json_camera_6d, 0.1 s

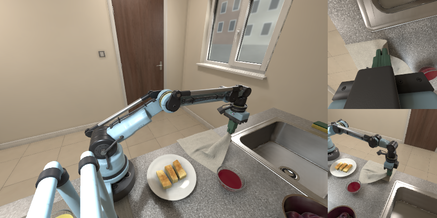R 347 110 645, 2 88 48, 39 43 -81, 3. Camera 1404, 0 -88 -47
{"arm": {"position": [0.347, 0.110, 0.645], "rotation": [0.921, -0.205, 0.332, 0.390, 0.434, -0.812], "gripper": 0.003}}

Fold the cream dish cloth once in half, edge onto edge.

{"arm": {"position": [0.337, 0.110, 0.676], "rotation": [0.924, -0.202, 0.325, 0.382, 0.435, -0.815], "gripper": 0.004}}
